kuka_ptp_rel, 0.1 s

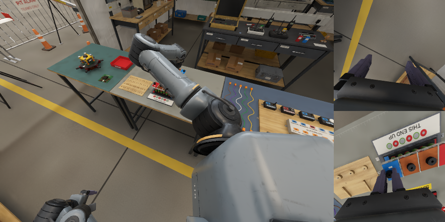R joints 108 37 105 94 63 12 -103, 168 -714 101, 0 0 -100, 88 -48 0, 18. L joints 28 -8 -29 79 22 -108 9, 534 30 20, 0 0 -100, 0 100 0, 94. Torso joints 443. Base. Head -85 55. Camera 166 -72 715, 5 -57 -82, -100 -8 0

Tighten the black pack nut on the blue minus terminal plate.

R: PTP_REL {A1 1.75, A2 0.36, A3 0.53, A4 0.28, A5 -1.92, A6 1.07, A7 10.51}
R: GRIP(0.0)
